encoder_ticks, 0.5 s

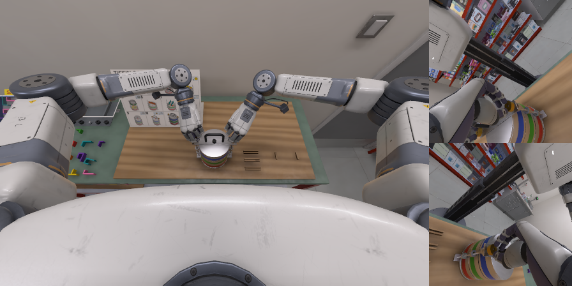R joints 79 40 -99 100 128 -70 -115, 398 -77 213, 0 32 -95, -91 39 13, 7, tips 15 36 125, 24 59 126, 6 57 125, -10 40 66, -21 39 60. L joints 77 32 -95 93 124 -88 -126, 398 77 214, -11 -27 -96, 99 2 -12, 6, tips 15 -36 125, 24 -58 125, 6 -57 125, -10 -40 66, -21 -39 59. Torso joints 877. Base. Head 0 63. Camera 113 -1 719, 45 0 -89, 0 -100 0
2944,2508,921,3189,3499,1251,742,7,15,36,125,24,59,126,6,57,125,-10,40,66,-21,39,60,2926,2410,964,3103,3456,1042,610,6,15,-36,125,24,-58,125,6,-57,125,-10,-40,66,-21,-39,59,877,0,0,2048,2048,2766

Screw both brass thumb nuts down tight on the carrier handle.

3001,2240,850,3021,3406,851,273,7,15,35,125,24,58,126,6,58,125,-10,40,66,-21,39,60,2920,2661,914,3395,3265,1604,1231,6,15,-36,125,24,-58,125,6,-58,125,-10,-40,66,-21,-39,59,877,0,0,2048,2049,2765
